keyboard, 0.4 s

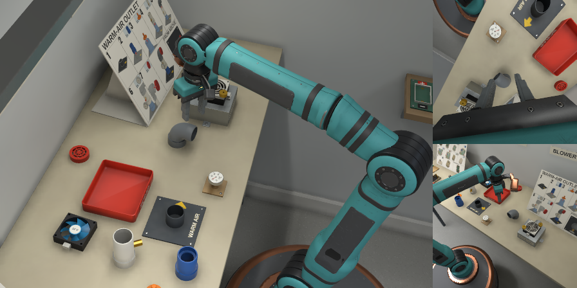R 27 1121 1215, -1 100 -1, -80 -1 -60, 42. Camera 1326, 6 71 70, 100 -8 0

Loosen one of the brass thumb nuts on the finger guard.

> d24 w52 e42
